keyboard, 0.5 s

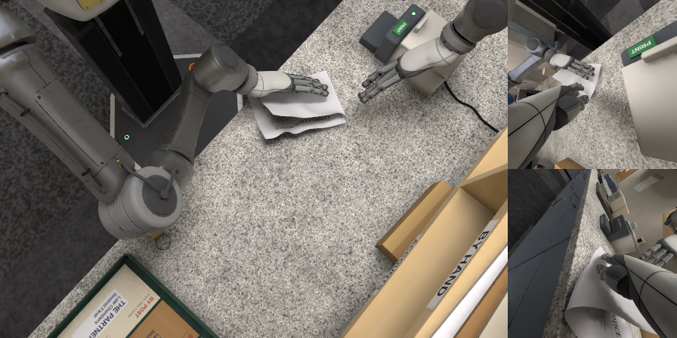R 61 962 374, 22 89 -39, 91 -5 42, 40, tips 31 105 101, 29 155 104, 5 166 110, -19 156 105. L 343 838 361, 24 87 -43, 95 -29 -7, 37, tips 30 -105 101, 29 -154 104, 5 -162 114, -19 -156 105. Camera 953, -1 97 23, 100 1 0

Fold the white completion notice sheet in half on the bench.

R> a1 s19 q4
